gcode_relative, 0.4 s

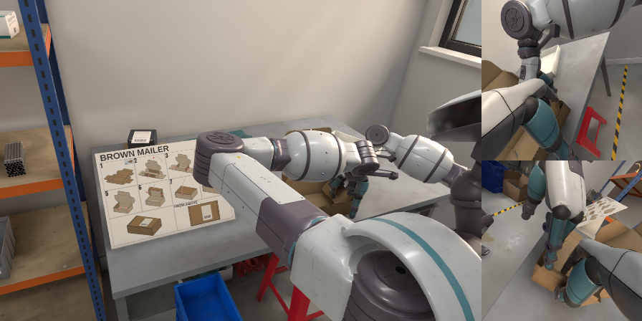R 699 -260 53, 0 0 -100, 6 100 0, 15, tips 22 37 152, 22 90 154, 9 54 89. L 591 -217 97, -5 4 -100, -78 62 6, 86, tips 21 13 152, 22 -131 152, 8 -54 93. Base. Camera -126 542 800, 79 -35 -51, -38 -92 6

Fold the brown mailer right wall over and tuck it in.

T1 G91 G1 X0.0 Y0.0 Z0.0 A0.0 B0.0 C0.0 S0.6
T1 M100 (index) 0.5 -1.3 0.2
T2 G91 G1 X-1.2 Y1.1 Z-7.3 A0.0 B0.0 C0.0 S84.3
T2 M100 (index) -0.3 1.1 0.3
